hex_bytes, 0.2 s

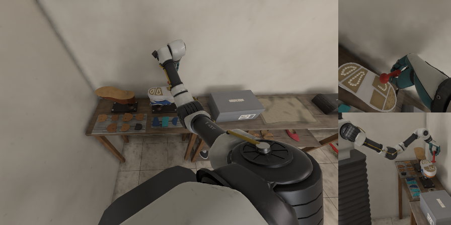R 9 455 675, 0 100 0, -12 0 99, 10, tips 15 34 124, 22 60 125, 4 58 125, -12 54 122, -27 56 109. Base. Head -30 52. Camera 754, 0 79 62, 100 0 0

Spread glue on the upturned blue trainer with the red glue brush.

89B7BD7FD800800800FFF800800800800800800800800800800800800800800800800800800800800
